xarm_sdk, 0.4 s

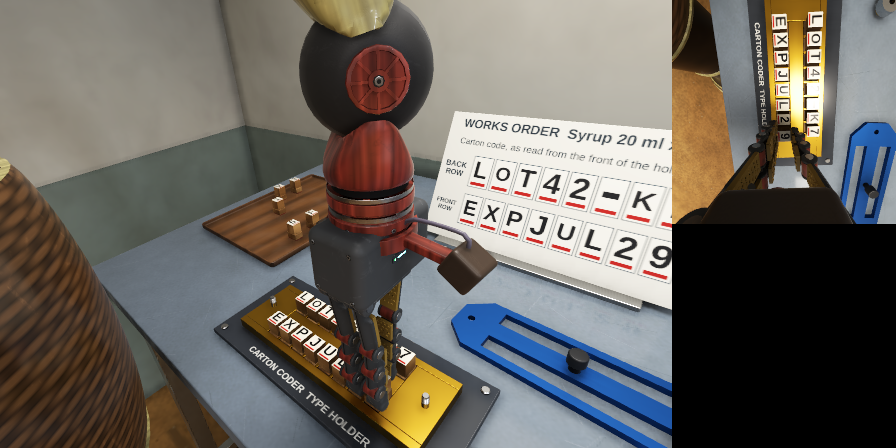R 211 -383 63, 0 1 -100, 92 -40 -1, 19. Base. Camera -24 -451 370, 81 33 -49, 32 -94 -9
arm.set_servo_cartesian([211.1, -383.2, 62.6, -179.6, -0.4, 66.7])
arm.set_gripper_position(123)
base.move(0.0, 0.0, 0.0)

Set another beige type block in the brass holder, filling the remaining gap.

arm.set_servo_cartesian([210.7, -383.4, 52.5, -179.6, -0.3, 66.7])
arm.set_gripper_position(73)
base.move(0.1, 0.0, 0.0)
